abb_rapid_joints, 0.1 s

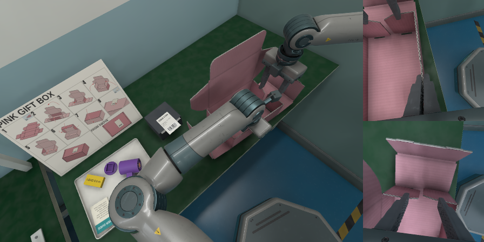R joints 95 28 -93 90 -86 89 -36, 650 -127 847, 0 0 -100, -99 -15 0, 63. L joints 85 32 -86 112 87 -71 -1, 554 13 820, 5 -38 -92, -99 -15 1, 3. Torso joints 562. Base. Camera 373 322 1441, 48 -11 -87, -42 -90 -12
T_ROB_R: MoveAbsJ [94.7,27.9,-92.8,90.5,-86.0,89.1,-36.0], vmax, fine, tool0;
T_ROB_R: g_MoveTo 63.5;
T_ROB_L: MoveAbsJ [84.7,31.7,-85.8,112.3,87.1,-70.5,-0.9], vmax, fine, tool0;
T_ROB_L: g_MoveTo 2.7;
Set_torso [561.9];
Set_base [0.0,0.0,0.0];

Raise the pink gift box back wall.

T_ROB_R: MoveAbsJ [94.1,27.4,-93.1,89.6,-86.2,88.8,-36.4], vmax, fine, tool0;
T_ROB_R: g_MoveTo 63.6;
T_ROB_L: MoveAbsJ [84.4,31.5,-86.3,112.2,86.1,-70.3,0.1], vmax, fine, tool0;
T_ROB_L: g_MoveTo 3.3;
Set_torso [560.9];
